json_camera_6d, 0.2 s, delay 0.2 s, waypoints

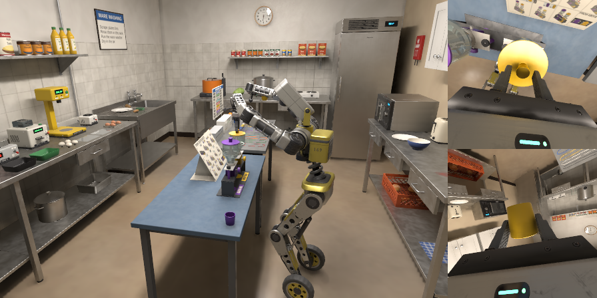R 332 -437 2422, 64 16 75, -72 -21 66, 53. L 91 -140 2020, 2 95 32, 24 -32 92, 44. Base. Camera 875, -2 -95 -32
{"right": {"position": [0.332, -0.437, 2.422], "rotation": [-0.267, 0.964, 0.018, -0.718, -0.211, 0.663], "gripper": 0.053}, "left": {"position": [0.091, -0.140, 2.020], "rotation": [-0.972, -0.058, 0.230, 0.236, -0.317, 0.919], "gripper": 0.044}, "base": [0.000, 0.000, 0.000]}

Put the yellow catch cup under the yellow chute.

{"right": {"position": [0.333, -0.438, 2.422], "rotation": [-0.269, 0.963, 0.010, -0.720, -0.208, 0.663], "gripper": 0.043}, "left": {"position": [0.048, -0.162, 1.979], "rotation": [-0.973, -0.059, 0.222, 0.229, -0.316, 0.921], "gripper": 0.044}, "base": [0.000, 0.000, 0.000]}
